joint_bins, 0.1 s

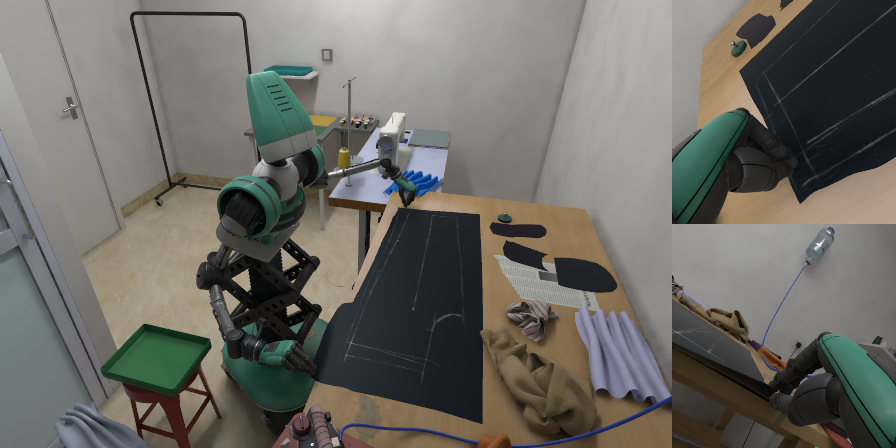R joints -22 4 51 112 112 -44 -85, 371 -489 824, 80 0 -60, 60 0 80, 0, tips 15 36 125, 24 48 125, 6 50 127, -10 43 56, -22 42 51. L joints -8 47 36 104 59 -73 -12, 433 526 830, -1 0 -100, -100 -1 1, 0, tips 14 -47 124, 21 -51 126, 4 -47 125, -13 -47 122, -28 -49 110. Torso joints 207. Base. Camera 698 -1187 1731, -29 81 -51, 94 33 -1

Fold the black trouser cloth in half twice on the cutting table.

122 134 127 133 128 134 136 0 128 128 128 128 128 128 128 128 128 128 128 128 128 128 128 130 130 128 128 129 126 129 1 124 157 143 130 111 136 127 117 132 128 125 128 128 127 128 127 128 128 128
